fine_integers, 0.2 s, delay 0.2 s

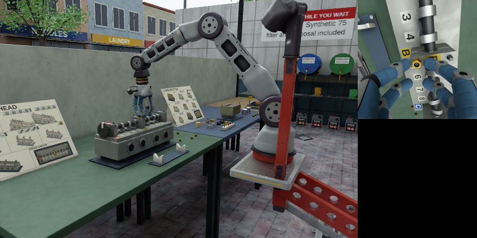R 901 83 198, -1 -7 -100, 99 -12 0, 19, tips 18 -17 147, 18 18 146, -18 16 146, -18 -16 146. Base. Camera 56 1088 441, 53 -83 -20, -84 -54 2
90105,8265,19757,23197,20514,-862,1898,1847,-1738,14676,1842,1759,14649,-1842,1574,14599,-1842,-1598,14631,0,0,0

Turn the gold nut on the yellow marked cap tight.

91524,8831,19747,11267,28655,-471,1908,1848,-1715,14609,1842,1749,14655,-1842,1713,14655,-1842,-1708,14634,2,14,-1
